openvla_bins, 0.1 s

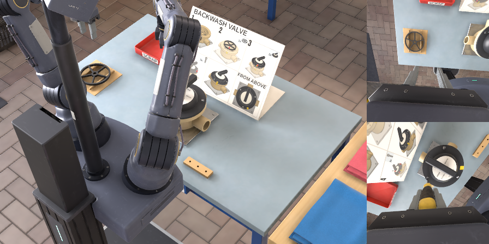R -47 -240 1994, 5 69 72, -12 72 -68, 29. L -344 -325 2019, 5 68 73, 76 45 -47, 46. Base. Camera 1540, -5 -68 -73

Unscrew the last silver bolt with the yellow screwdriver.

128 128 127 126 97 95 0 128 128 128 128 128 128 108 128 128 128
